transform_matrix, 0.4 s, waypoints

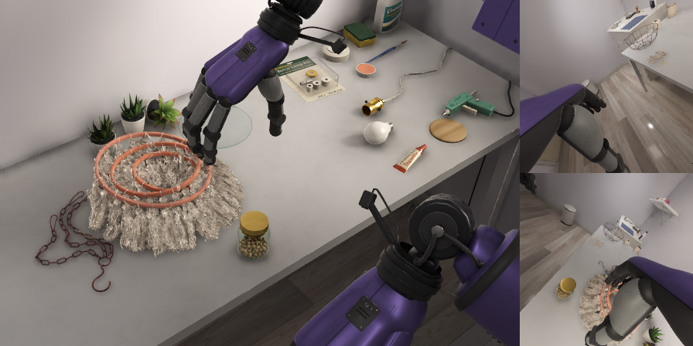R 564 -644 958, -1 1 -100, 99 -10 -1, 148, tips 26 -5 218, 37 168 220, 7 171 219, -22 172 213, -49 172 184. L 823 -92 946, 0 0 -100, -100 0 0, 168, tips 26 18 216, 37 -182 218, 7 -183 219, -22 -184 213, -49 -181 180. Camera 1301 288 1935, -48 -57 -67, -78 62 4
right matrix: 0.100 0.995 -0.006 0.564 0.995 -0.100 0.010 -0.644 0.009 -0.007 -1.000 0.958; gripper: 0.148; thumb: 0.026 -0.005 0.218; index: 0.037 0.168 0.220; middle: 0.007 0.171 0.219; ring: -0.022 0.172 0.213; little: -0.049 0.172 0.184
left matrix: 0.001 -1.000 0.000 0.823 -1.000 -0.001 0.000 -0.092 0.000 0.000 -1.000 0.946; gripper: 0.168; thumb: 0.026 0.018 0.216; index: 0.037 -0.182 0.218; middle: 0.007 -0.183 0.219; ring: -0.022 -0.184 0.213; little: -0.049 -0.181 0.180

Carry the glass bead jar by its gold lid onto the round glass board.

right matrix: 0.205 0.979 -0.004 0.580 0.979 -0.205 0.006 -0.605 0.005 -0.005 -1.000 0.944; gripper: 0.110; thumb: 0.026 0.016 0.218; index: 0.037 0.149 0.219; middle: 0.007 0.151 0.219; ring: -0.022 0.151 0.213; little: -0.048 0.166 0.187
left matrix: 0.000 -1.000 0.000 0.823 -1.000 0.000 0.000 -0.093 0.000 0.000 -1.000 0.946
